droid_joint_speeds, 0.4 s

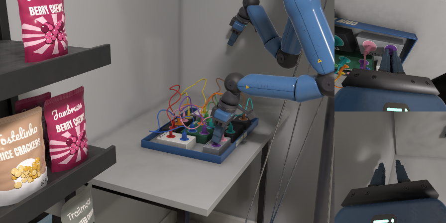R joints 29 6 131 0 -106 -34, 460 -424 1112, 46 -25 -85, -3 96 -29, 32. L joints -5 -36 123 -2 -72 5, 275 205 868, 27 0 -96, -1 100 0, 9. Torso joints 787. Base. Camera -260 1555 1468, 45 -83 -33, -88 -48 -1

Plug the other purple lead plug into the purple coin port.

[-0.01, 0.01, -0.01, -0.01, 0.00, 0.01, 0.66, 0.01, 0.02, -0.08, 0.01, 0.04, -0.01, 1.00, -0.001, 0.000, 0.000, 0.000]
